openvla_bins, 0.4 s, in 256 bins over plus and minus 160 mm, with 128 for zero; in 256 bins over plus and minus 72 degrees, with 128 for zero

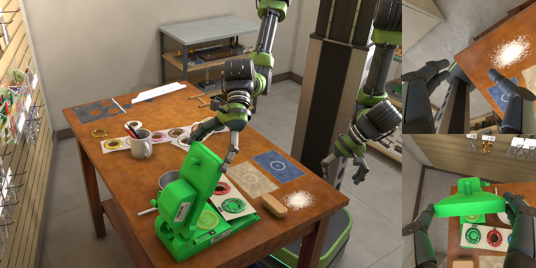R 19 51 973, -56 83 8, -56 -44 70, 123, tips 0 -71 145, 12 69 146, -12 70 146. L 443 136 1178, -1 85 53, -99 -7 9, 70, tips 0 44 144, 12 -43 145, -12 -43 145. Base. Camera 827, 1 -85 -53

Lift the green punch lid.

74 135 88 129 130 126 218 128 128 128 128 128 128 128 128 128 128 128 128 128 128 128 141 128 128 128 128 128 128 128 128 128 128 128 128
